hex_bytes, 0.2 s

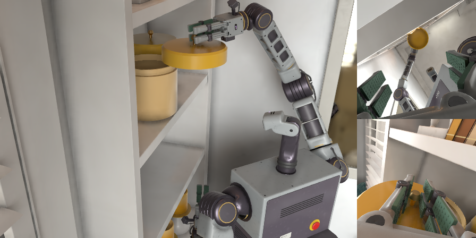R 56 244 1122, -89 15 -43, -43 -1 90, 22. L 100 912 1190, -1 -100 -8, -10 8 -99, 112. Camera 2172, 0 43 90, 100 0 0

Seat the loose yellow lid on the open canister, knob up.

7FC9DD9806B7818831FF88087FF7FE800800800000
